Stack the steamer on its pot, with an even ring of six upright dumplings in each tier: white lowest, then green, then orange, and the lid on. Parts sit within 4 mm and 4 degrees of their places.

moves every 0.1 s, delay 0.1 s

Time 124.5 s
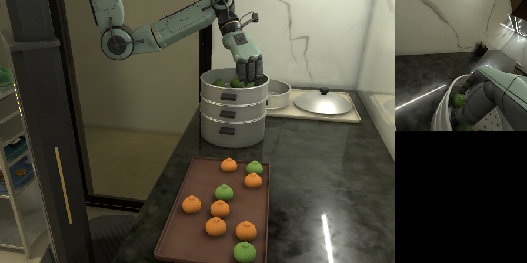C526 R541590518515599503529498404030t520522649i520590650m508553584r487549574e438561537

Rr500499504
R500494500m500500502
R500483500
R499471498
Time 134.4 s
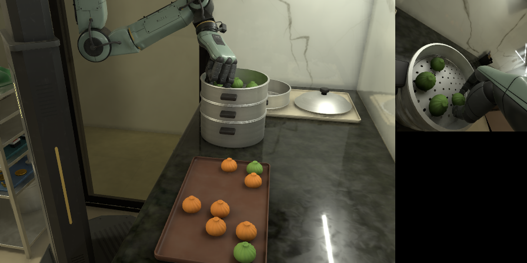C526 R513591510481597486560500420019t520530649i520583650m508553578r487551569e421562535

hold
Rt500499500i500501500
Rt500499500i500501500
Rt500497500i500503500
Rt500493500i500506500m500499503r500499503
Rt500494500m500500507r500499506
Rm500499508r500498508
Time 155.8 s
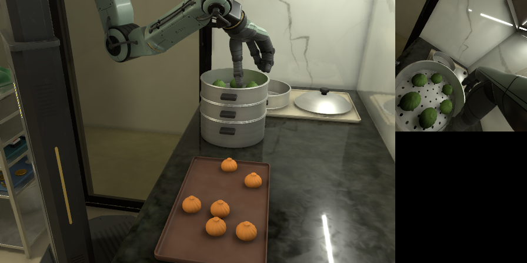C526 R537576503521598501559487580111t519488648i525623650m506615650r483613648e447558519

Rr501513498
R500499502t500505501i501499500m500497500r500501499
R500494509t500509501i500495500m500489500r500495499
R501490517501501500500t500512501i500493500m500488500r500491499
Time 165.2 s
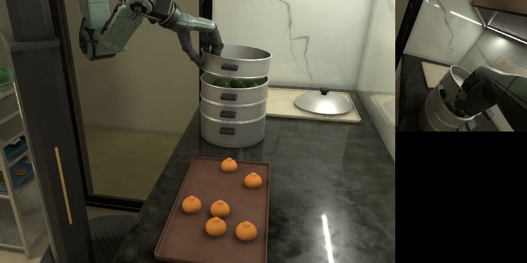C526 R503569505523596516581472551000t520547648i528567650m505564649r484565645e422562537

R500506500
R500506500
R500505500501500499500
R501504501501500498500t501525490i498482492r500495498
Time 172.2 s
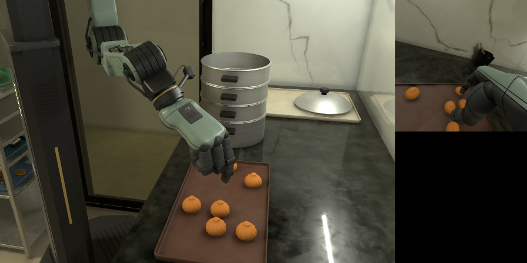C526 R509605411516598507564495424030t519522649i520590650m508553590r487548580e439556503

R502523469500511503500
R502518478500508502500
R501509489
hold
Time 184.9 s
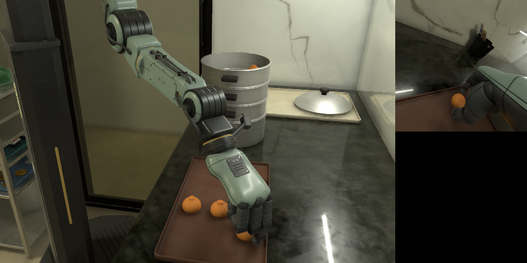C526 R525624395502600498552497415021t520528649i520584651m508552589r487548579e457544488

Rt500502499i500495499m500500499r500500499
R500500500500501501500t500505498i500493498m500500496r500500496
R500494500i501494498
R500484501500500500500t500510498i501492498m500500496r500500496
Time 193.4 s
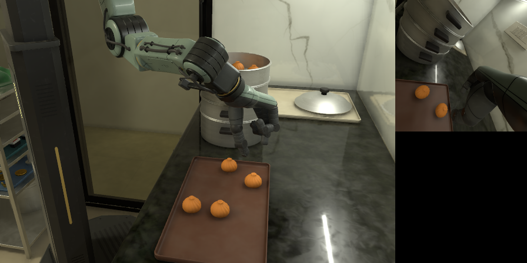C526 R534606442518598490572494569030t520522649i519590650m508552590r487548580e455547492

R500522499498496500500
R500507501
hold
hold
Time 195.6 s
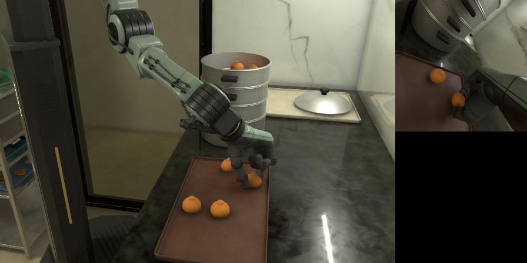C526 R534624441519598489569495572019t520530648i520584649m508552587r487548577e457545489

R499484500m500500496
R500472501m500500496r500500497
R500461502m500500496r500501497
R501453507
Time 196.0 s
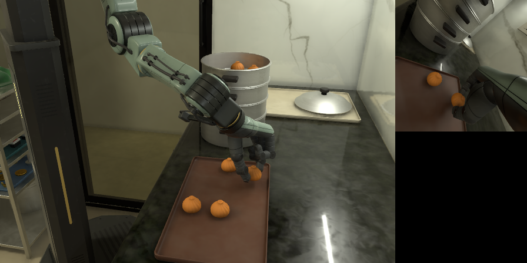C526 R534614441519598489569495572018t520530648i520583649m508552582r487548573e455547491

R501450513
R502451519501501500500m500501498r500501498
R502453525
R503455530
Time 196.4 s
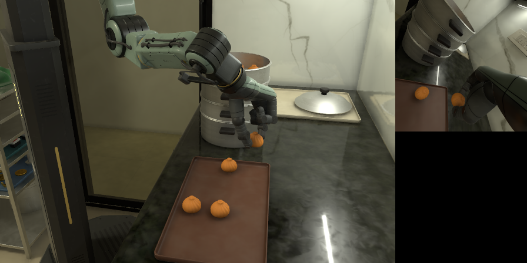C526 R534592448519598488570495572018t520530648i520583649m508553579r487550570e453550497

R503458534
R504461538
R503464540
R503467542501501500500
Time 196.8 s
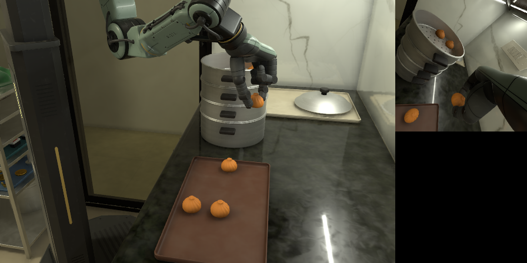C526 R535574463519598488570495571018t520531648i520583649m508553578r487550569e453553504

R504470545
R504473547
R504477549
R504484551
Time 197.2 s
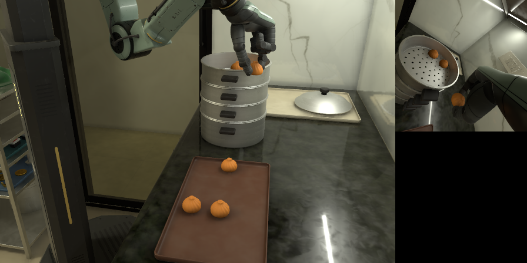C526 R536561483519598488571495571018t520531648i520582649m508553578r487550569e453555511

R504492550501500501500
R503506539
R502516525
R501513512501500499500
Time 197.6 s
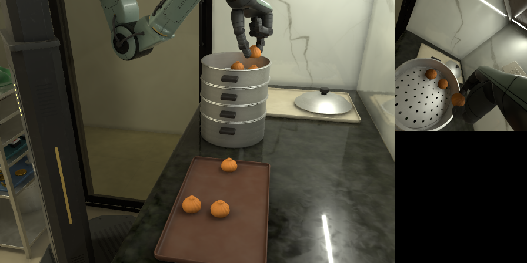C526 R538561502517598488571496570018t520531648i520582649m508553578r487550569e450557519

R500505503
hold
hold
R500511500
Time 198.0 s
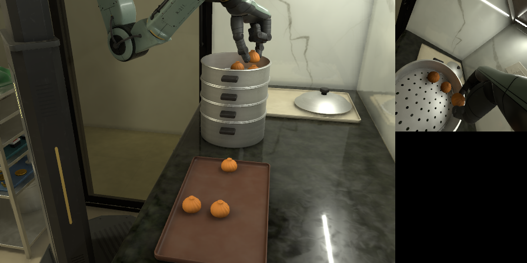C526 R538563504518598489571495570018t520531648i520582649m508553578r487550569e449558520

R500521499
R500526499
R500526499
R500521500
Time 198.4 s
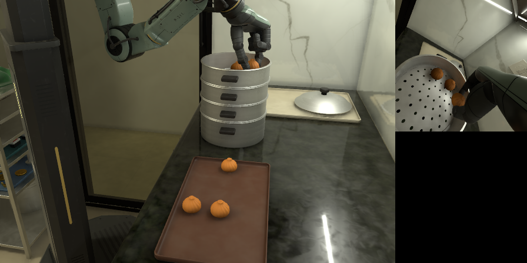C526 R538572504518598489571495570018t520531648i520582649m508553578r487550569e444559523

R500513500
R500506500
R499502500
hold
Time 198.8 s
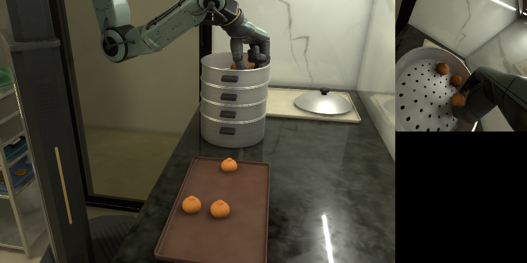C526 R538577504518598489571495570018t520531648i520582649m508553578r487550569e443560524

hold
Rt501503500i500497500r500501500
Rt500501500i500499500r500501500
Rt500499500i500501500r500499500
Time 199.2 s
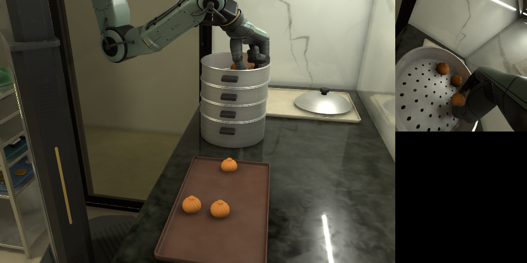C526 R538577504518598489571495570018t520530648i520583650m508553578r487551569e443560524

Rr500499500
Rt500499500i500501500
Rt500499500i500501500
Rt500497500i500503500
Rt500496500i500503500
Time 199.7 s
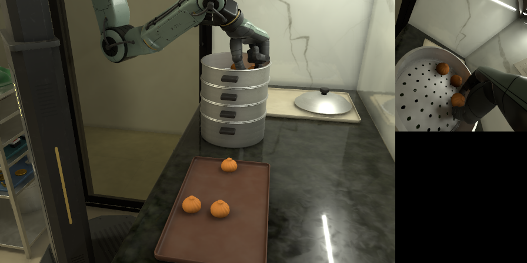C526 R538577504518598489571495570022t520528648i520585650m508553578r487550569e443560524

Rt500497500
Rt500497500i500502500m500499505r500499504
Rt500497500m500500507r500499507
Ri500502500m500500507r500499507
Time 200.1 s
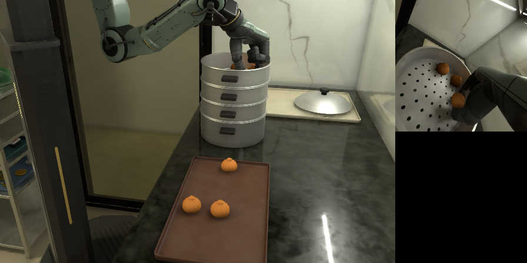C526 R538577504518598489571495570027t520524648i520588650m508552582r487549573e443560524

R500498500i499501500m500500506r500500506
R500488500i499501500
R500477500m500500503
R499465497r500500501
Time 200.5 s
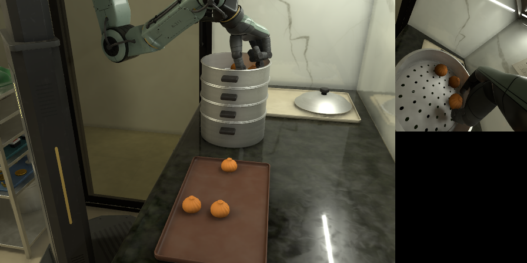C526 R538572504519598489571495570029t520523648i519589650m508552588r487549579e445559523

R498460491500501500500
R493474475500503501500
R488493459500505501500
R486506452500506501500
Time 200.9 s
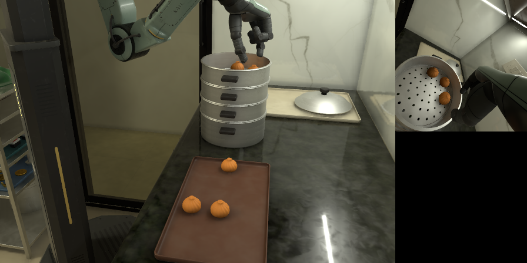C526 R535561493518598488574495567029t520523648i519589650m508552589r487549579e450557516

R486513452499506501500
R487518454498506501500
R487520455498507501500
R488521455499508500500
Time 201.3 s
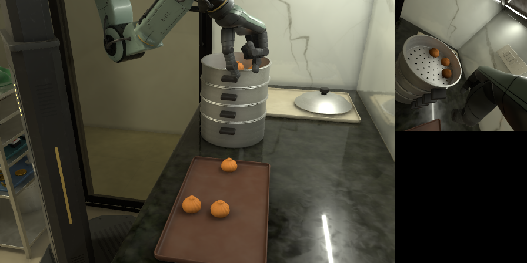C526 R529568472516598486580496560029t520523648i519589650m508552589r487549579e447557511

R487523456499508500500
R487524457498507501500
R488525457498508501500
R488526458498508501500
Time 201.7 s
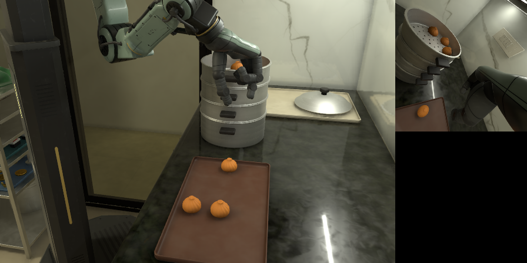C526 R523579452513598483587497550029t520523648i519589650m508552589r487549579e445556506

R488527458498508501500
R488528458498508500500
R488529460498507500500
R489530461498507501500
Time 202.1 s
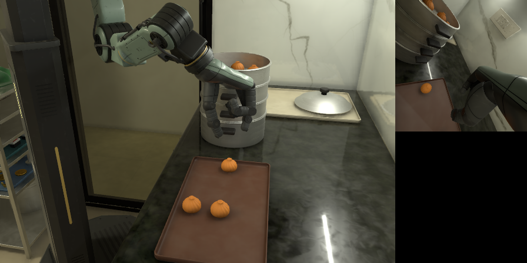C526 R518591434510598481592498540029t520523648i519589650m508552589r487549579e444554500

R490532461498507501500
R490535464498506500500
R491536468498505500500
R493533476498504500500
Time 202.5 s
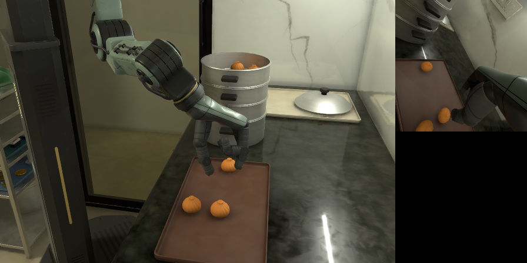C526 R513606417508597479595499531029t520523648i519589650m508552589r487549579e444551492

R496529486498504500500
R498517494
hold
hold
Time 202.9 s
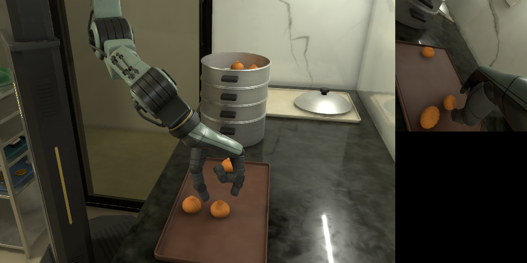C526 R512614413507597478596500528029t520523648i519589650m508552589r487549579e444550490

hold
R501513501
R501524501
R500522500
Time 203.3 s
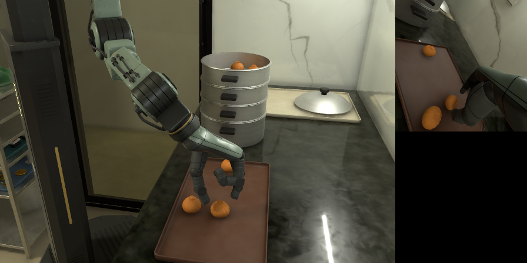C526 R512620414507597478596500528029t520523648i519589650m508552589r487549579e445549490

R500516500
R500508500
R500502500
hold
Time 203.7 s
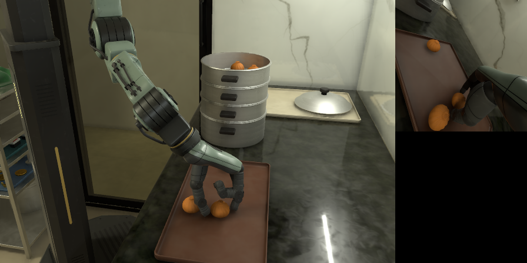C526 R512624413507597477596500528029t520523648i519589650m508552589r487549579e445549489

hold
Rt500501500i500499500
Rt500505500i500496500
Rt500508500i501492500
Rt500511500i501490500
Rt500510500i501490500
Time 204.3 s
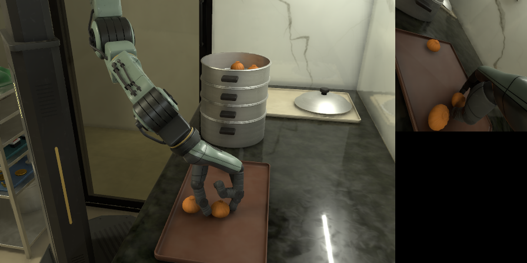C526 R512624413507597477596500528021t520529649i520584650m508552589r487549579e445549489

Rt500500499i500499500
Rt500503499i500496499m500500497r500500497
Rm500500496
Rt501508499i501493499r500500496
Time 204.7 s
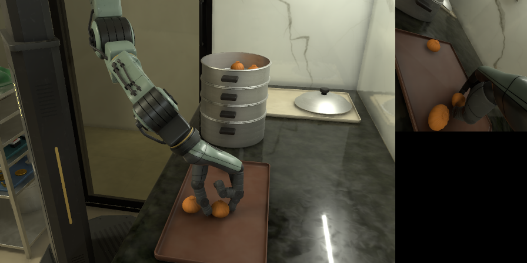C526 R512624413507597477596500528020t520529649i520583650m508552587r487549577e445549489

Rm500500496r500500497
Rm500500496r500500497
Rr500500497
Rt500506499m500500496r500500497
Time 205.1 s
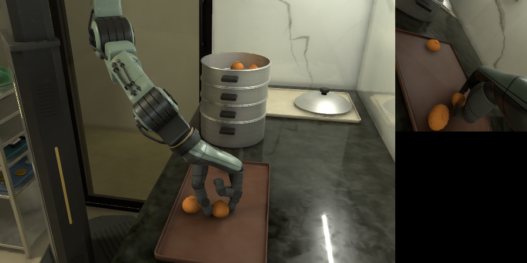C526 R512624413507597477596500528018t520531649i520582650m509553582r487549573e445549489

R500499500
R500495500m500501497r500501498e501494500
R500487500e501486499
R500479500e500480500
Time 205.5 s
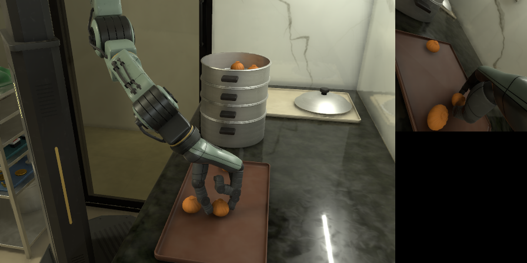C526 R512621413507597477596500528018t520531649i520582650m509553579r487550571e445546489

R500477501t501507499i501493499r499501498e500479500
R500479501e500479500
R500484500e501481499
R500492500e501489499
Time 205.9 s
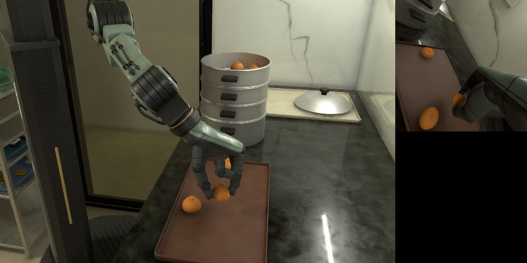C526 R512612413507597477596500528017t520532649i520581650m509553578r486551569e445537489

hold
hold
hold
hold
R500490505500502500500
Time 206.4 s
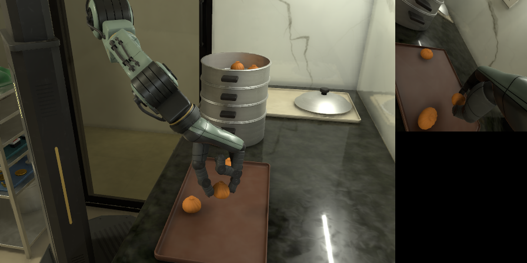C526 R512612413507597477596500528016t520532649i520581650m509553578r486551569e445536489

R500480512500504500500
R500476520500506501500
R501475525500508500500
R501474528500510500500
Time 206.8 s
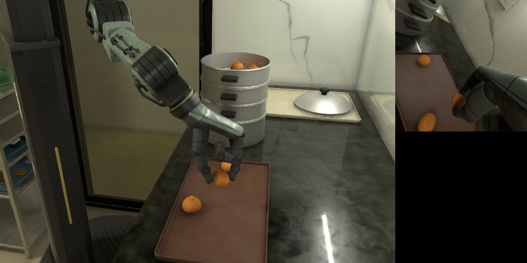C526 R512603420505597476598500521016t520532649i520581650m509553578r486551569e441542500

R500474532500511500500
R501474534501512500500
R502472538501514500500
R502470542500516501500
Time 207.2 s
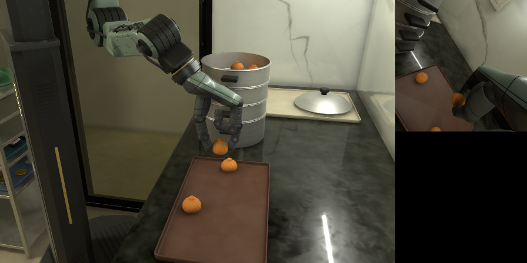C526 R512591434501597476600500503016t520532649i520581650m509553578r486551569e436547516

R501471544500517501500
R501471544501518500500
R502472544501518500500
R502474543500518500500
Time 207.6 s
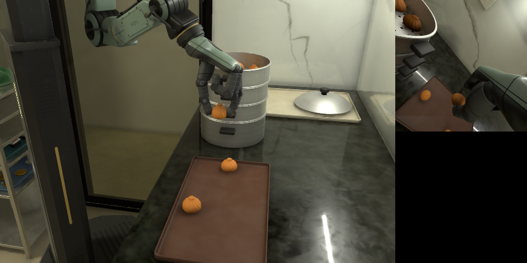C526 R513578453494597477597500476016t520532649i520581650m509553578r486551569e429549530

R501475543500518500500
R502476543501517500500
R502478543501516501500
R501480542501516501500
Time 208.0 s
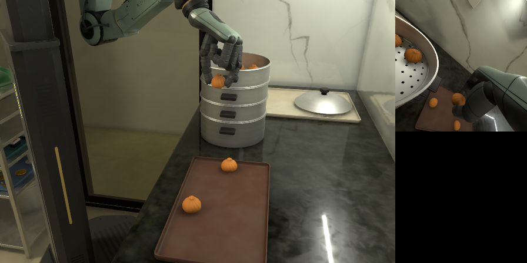C526 R513567473489597479587499451016t520532649i520581650m509553578r486551569e425550534

R502482541501515500500
R502484542501514501500
R502486544501513501500
R502491545501512501500
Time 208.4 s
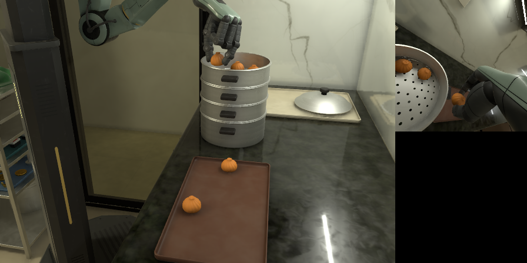C526 R513559491485597482574499432016t520532649i520581650m509553578r486551569e427550535

R502499544501511501500
R502512534501509501500
R501521521501507501500
R500516510501504501500
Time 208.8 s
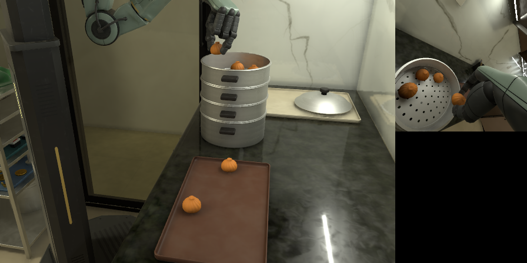C526 R513561508482597485562499422016t520532649i520581650m509553578r486551569e428550535

R500505503501501501500
hold
hold
R500511500
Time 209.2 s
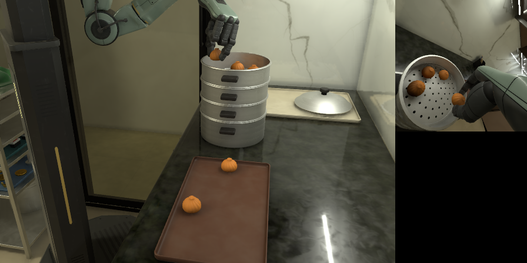C526 R513563509481597486560500420016t520532649i520581650m509553578r486551569e428550535

R500522500
R500527499
R500527499
R500521500
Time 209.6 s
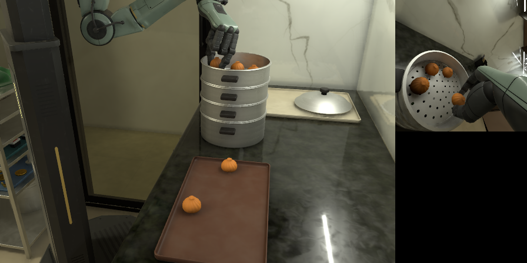C526 R513573509481597486560500420016t520532649i520581650m509553578r486551569e423550535

R499514500
R500507500
hold
hold
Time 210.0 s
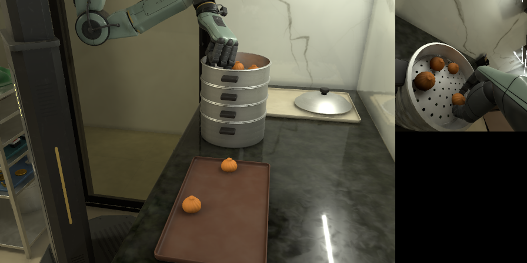C526 R513578509481597486560500420016t520532649i520581650m509553578r486551569e421550535

Rt500504499i500495499
Rt500501500i500498500
Rt500499500i500501500
hold
Rt500499500i500501500
Ri500501500
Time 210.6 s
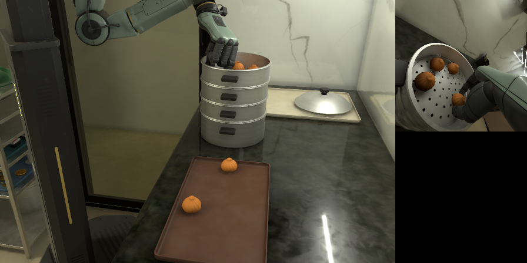C526 R513578509481597486560500420019t520530649i520583650m509553578r486551569e421550535

Rt500497500i500503500
Rt500493500i499507500m500499503r500499503
Rt500491500i499509500m500499507r500499506
Rt500495500i500507499m499500507r501498508
Ri500502500m499500507r501499507
Ri500499500m500500505
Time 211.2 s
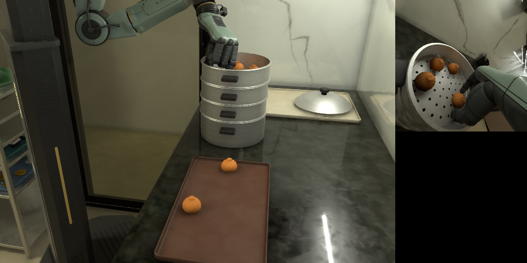C526 R513578509481597486560500420031t520522649i519592650m508553585r486549576e421550535

R500498500i500498500r500500503
R500488500m500500502
R500476500
R500464499
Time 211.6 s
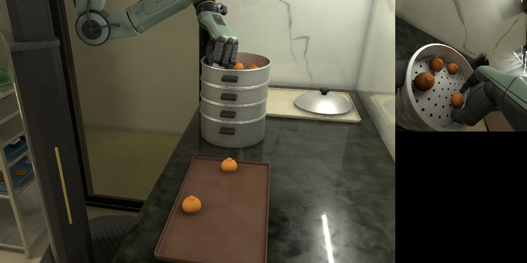C526 R513574509481597486560500420030t520522649i520590650m508552589r487548579e423550535

R499458494500501500500
R496469478500502500500
R493486461500502501500
R491503452500503501500
